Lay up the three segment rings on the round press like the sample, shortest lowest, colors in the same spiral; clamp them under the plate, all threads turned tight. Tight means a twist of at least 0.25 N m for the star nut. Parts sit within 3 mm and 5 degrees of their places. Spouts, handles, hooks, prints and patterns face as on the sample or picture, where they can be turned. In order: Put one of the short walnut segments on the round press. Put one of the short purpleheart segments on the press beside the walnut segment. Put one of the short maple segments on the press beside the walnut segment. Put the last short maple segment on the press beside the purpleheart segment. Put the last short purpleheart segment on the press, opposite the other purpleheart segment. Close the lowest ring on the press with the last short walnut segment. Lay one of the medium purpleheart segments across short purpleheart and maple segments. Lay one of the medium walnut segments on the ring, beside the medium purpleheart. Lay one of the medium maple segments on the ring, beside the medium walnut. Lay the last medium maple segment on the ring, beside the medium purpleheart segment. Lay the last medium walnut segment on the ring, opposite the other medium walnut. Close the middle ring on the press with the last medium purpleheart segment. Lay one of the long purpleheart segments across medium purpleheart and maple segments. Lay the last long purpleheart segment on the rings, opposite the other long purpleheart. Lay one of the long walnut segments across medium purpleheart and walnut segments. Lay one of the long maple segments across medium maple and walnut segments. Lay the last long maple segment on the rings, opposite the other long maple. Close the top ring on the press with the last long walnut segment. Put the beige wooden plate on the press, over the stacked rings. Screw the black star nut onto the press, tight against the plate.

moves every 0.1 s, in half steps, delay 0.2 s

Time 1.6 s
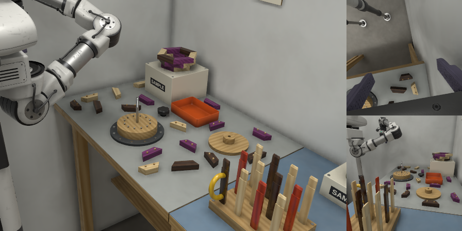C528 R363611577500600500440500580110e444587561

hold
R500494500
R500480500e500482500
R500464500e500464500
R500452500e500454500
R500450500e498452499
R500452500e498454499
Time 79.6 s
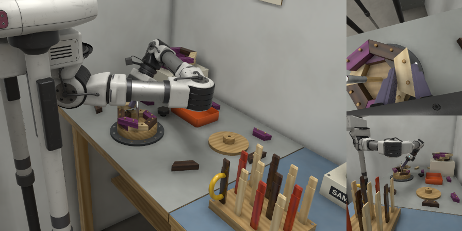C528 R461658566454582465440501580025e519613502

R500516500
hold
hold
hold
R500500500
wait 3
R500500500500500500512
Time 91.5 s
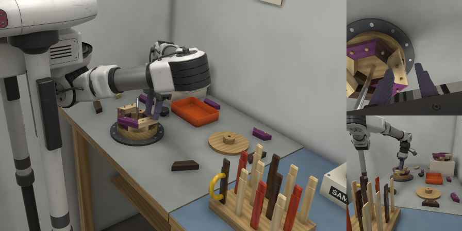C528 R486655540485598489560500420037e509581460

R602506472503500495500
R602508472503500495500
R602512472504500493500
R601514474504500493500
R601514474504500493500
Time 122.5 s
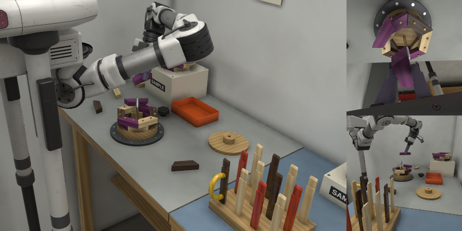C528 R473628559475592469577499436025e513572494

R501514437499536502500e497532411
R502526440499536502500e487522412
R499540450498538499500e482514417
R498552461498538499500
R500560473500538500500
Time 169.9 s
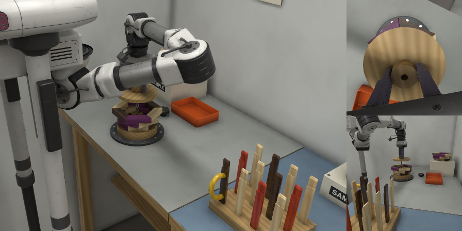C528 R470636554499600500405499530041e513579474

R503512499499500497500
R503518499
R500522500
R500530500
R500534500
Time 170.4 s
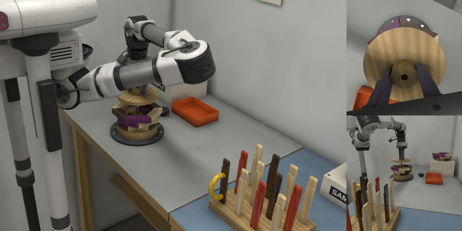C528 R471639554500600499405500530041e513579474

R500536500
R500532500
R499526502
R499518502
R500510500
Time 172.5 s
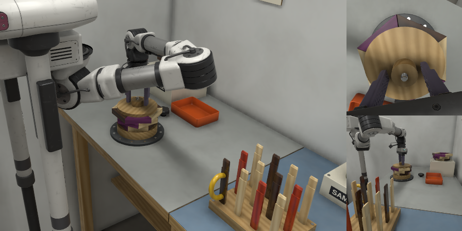C528 R471648554500600500405500531056e515584476

R539486559500532500512
R544506568500534500500
R544518568500534500500
R545526566500536500500
R543532565503536499500
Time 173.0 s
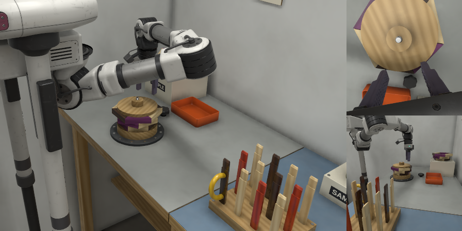C528 R479643567500600499416500553064e515580483

R541538564503534499500
R539544560500532500500
R537556555500524500500
R531564545501516498500
R520566531
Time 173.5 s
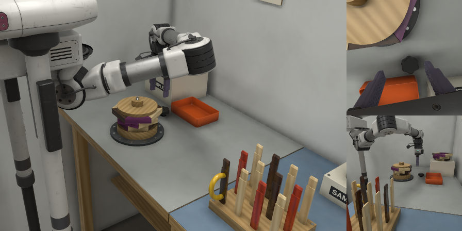C528 R491652583499600500436500577068e516583497

R510554516
R503530506
hold
hold
hold
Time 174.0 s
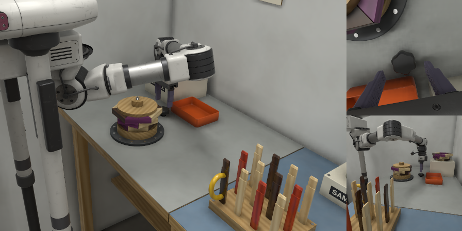C528 R495665589500600500440500580068e517591504

hold
R498526499500502500500
R498550499
R498554499
R500540500
R500522500
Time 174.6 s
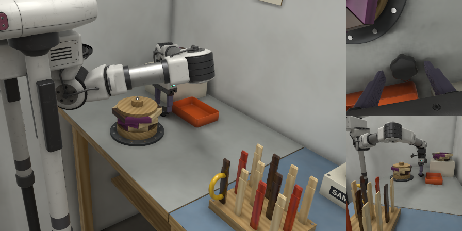C528 R494672589500600500440500580068e518593504

R500508500502500501500
hold
R498498499500500500460
R500498500500500500460
R500500500500500500460
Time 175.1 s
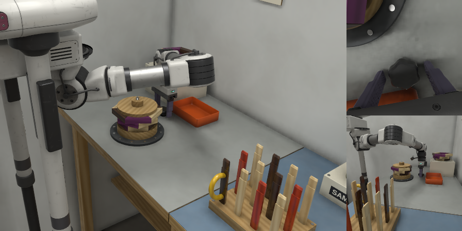C528 R495676589500600501440499580068e518596505

hold
R500500500500500500460
R500500500500500500490
R500494500500500500490
R500468500500494500490
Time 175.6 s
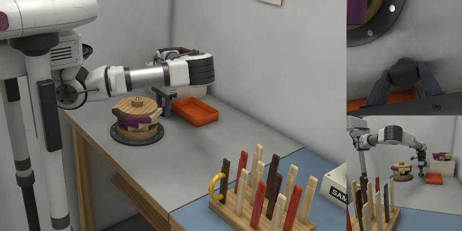C528 R494676589500600501440499580047e518596505

R499438497500488500500
R497414492499482502500
R493404487499476502500
R486402479500472500500
R479408467498472499500
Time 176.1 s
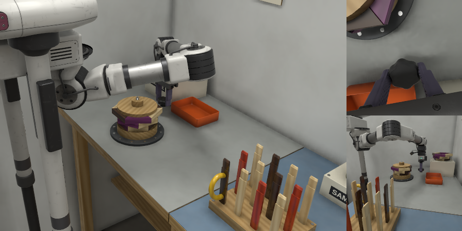C528 R494662588499600501433499574047e518591502

R468418452498474499500
R461428441499474502500
R454444431499472502500
R451460425500472500500
R447478419500472500500e489488438
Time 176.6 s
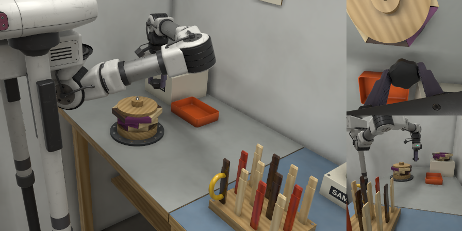C528 R486640576499600500416499555047e515580492

R447492419499474502500
R452504428499478502500
R460512443497482501500
R476512467497488501500
hold
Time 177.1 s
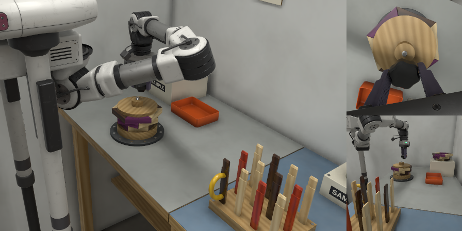C528 R473636556500600500406500534047e513578476

hold
hold
R500508500503500499500
R500518500
R500520500
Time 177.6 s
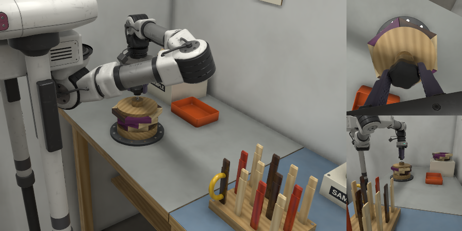C528 R471638554499600499405500530047e513579474

R502518501
R500510500
R500504500
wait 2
R500504500500546500500
R500504500500594500500e494484499
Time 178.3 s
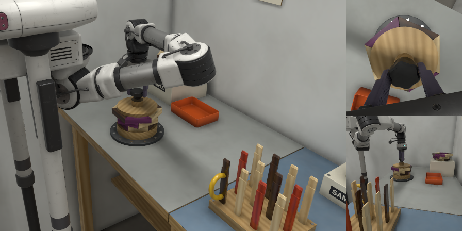C528 R471641554499600500405499530047e514581474

R500504500500614500500e494484499
R502504501500614500500e501502503
R502504501500614500500e497496501
R503504499499616502500e500504500
R501504498499616502500e496494498
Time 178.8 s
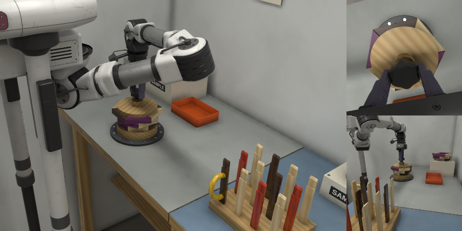C528 R471641554500600500449500586047e513578474

R501504498499614502500e500502500
R501504498497614501500e502502501
R501504498499616502500e504512502
R501504498499616502500e500502500
R501504498499614502500e502506501
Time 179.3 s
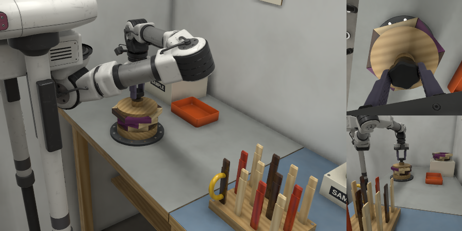C528 R471642554500600500548500588047e512577474

R501504498499614502500e498498499
R501504498498616504500e501504498
R499504497498616504500e499498497
R499504497498616504500e502506496
R499504497498614504500e505512496
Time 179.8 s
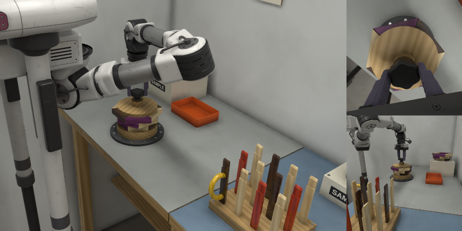C528 R471642554500600500600500503047e512577474

R499504497500614504500e502510496
R499504497501616503500e503508495
R499504497501616503500e499502493
R498504499501614503500e500506496
R498504499501614503500e499500493
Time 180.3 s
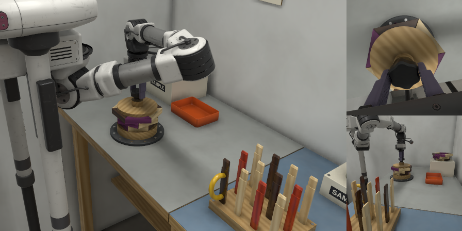C528 R471642554500600500553500415047e513578474

R498504499501616503500
R498504499502608501500e490478493
R498504499502568501500
R498504499502526501500
hold
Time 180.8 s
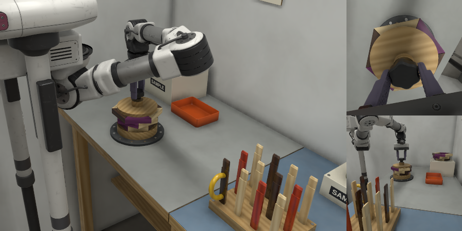C528 R471642554500600500455500411047e511574473

hold
R500500500500500500500
hold
hold
hold
R500500500500500500511
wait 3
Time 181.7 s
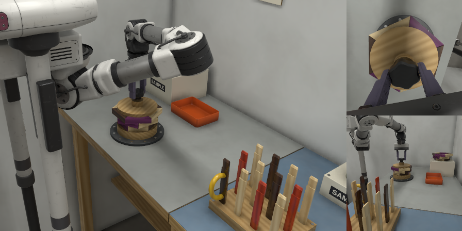C528 R471642554500600500446500416047e511574473

R500500500500498500500
R500502500502464501500
R498504499502420501500
R498504499500394500500e520552508
R500502500501388498500
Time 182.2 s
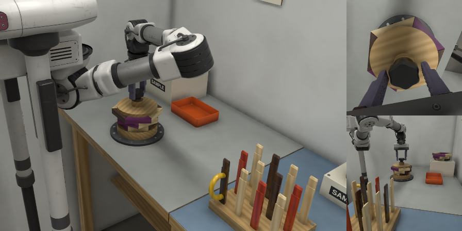C528 R471642554499600500462500408058e511575473

R500500500501388498500e518554509
R500500500500388500500
R500500500498386499500
R500502500501386498500
R500502500500388500500e510548516
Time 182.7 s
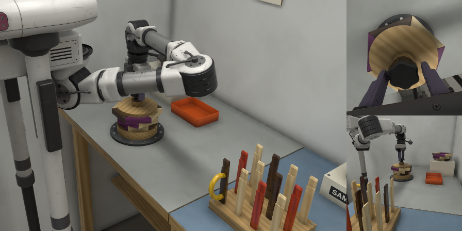C528 R471642553499600500559501419058e516589475

R500500500500388500500e505530512
R501500503500388500500e502506505
R500500500501388498500
R500500500500386500500e500496500
R500500500500386500500
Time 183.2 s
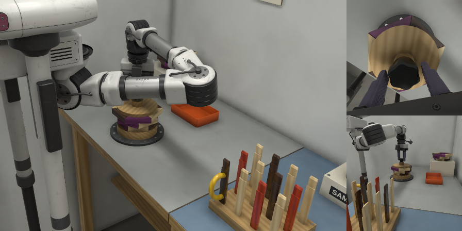C528 R471642554500600499600501509058e518597478

R500500500500388500500e498490499
R500500500500388500500e500494496
R501500498501388498500e499498497
R500500500500386500500e501500498
R500500500500386500500
